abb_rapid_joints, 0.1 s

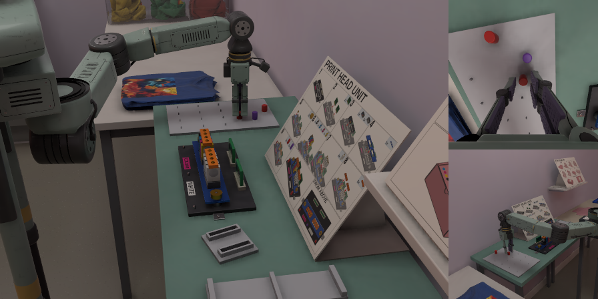R joints -68 100 85 78 81 97 12, 747 282 43, 0 0 -100, -39 -92 0, 28. Torso joints 620. Base. Camera 182 -994 644, 33 82 -47, 93 -38 -1
MoveAbsJ [-68.3,99.6,85.1,78.3,81.4,96.6,12.1], vmax, fine, tool0;
g_MoveTo 27.6;
Set_torso [620.2];
Set_base [0.0,0.0,0.0];

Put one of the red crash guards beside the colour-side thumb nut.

MoveAbsJ [-68.4,99.1,85.4,78.6,81.8,96.1,12.4], vmax, fine, tool0;
g_MoveTo 8.6;
Set_base [0.1,0.0,0.0];
